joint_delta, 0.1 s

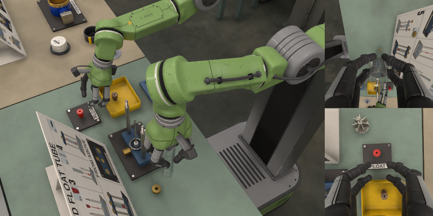R joints 0 7 52 27 158 78 -112, 653 -202 70, 33 -1 -94, -2 -100 0, 35, tips 18 -25 147, 18 25 146, -18 25 147, -18 -25 147. L joints -1 16 69 24 125 141 -54, 599 191 262, -1 0 -100, 100 0 -1, 10, tips 18 13 146, 18 -13 146, -18 -12 147, -18 11 146. Torso joints 844. Base. Camera 819 531 962, -31 -53 -79, -88 48 2

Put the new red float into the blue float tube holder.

R497584433464512469509501t500499499i500500500m500500500r500500500 L500494507500498504497490t499498499i500505498m500503499r500497499 B500500500
